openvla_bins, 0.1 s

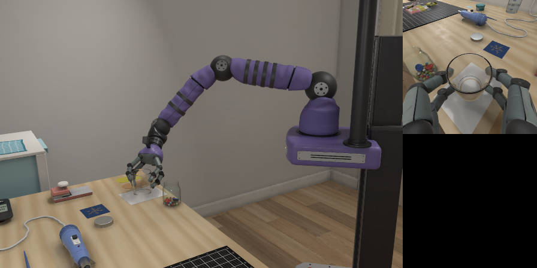R -207 165 1342, -19 76 -62, -97 -4 25, 59, tips 18 -37 146, 18 37 146, -18 35 146, -18 -36 146. Camera 1297, -3 -97 -25

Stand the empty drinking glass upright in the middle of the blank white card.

128 128 128 128 128 128 119 127 127 128 128 129 127 128 129 127 128 127 127
